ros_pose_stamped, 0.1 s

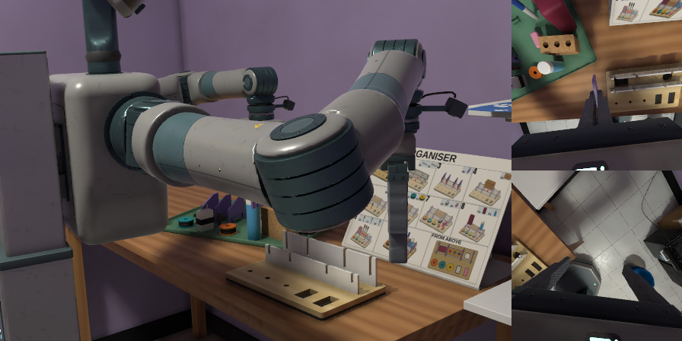R 349 -481 971, 0 0 -100, -63 -78 0, 128. L 478 179 917, 0 0 -100, 23 -97 0, 5. Base. Camera -253 -1191 1269, 45 87 -20, 88 -47 -4
right_pose: {position: {x: 0.3489, y: -0.4811, z: 0.9713}, orientation: {x: 0.943, y: -0.333, z: 0.002, w: 0.000}}
right_gripper: {position: 0.1280}
left_pose: {position: {x: 0.4781, y: 0.1786, z: 0.9173}, orientation: {x: -0.993, y: -0.118, z: 0.002, w: 0.001}}
left_gripper: {position: 0.0050}
base: {forward: 0.0000, left: 0.0000, turn_left: 0.000}

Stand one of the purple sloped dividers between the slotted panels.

right_pose: {position: {x: 0.3488, y: -0.4809, z: 0.9714}, orientation: {x: 0.943, y: -0.333, z: 0.002, w: 0.000}}
left_pose: {position: {x: 0.4774, y: 0.1281, z: 0.9000}, orientation: {x: -0.994, y: -0.106, z: 0.000, w: -0.001}}
left_gripper: {position: 0.0002}
base: {forward: 0.0000, left: -0.0001, turn_left: 0.000}
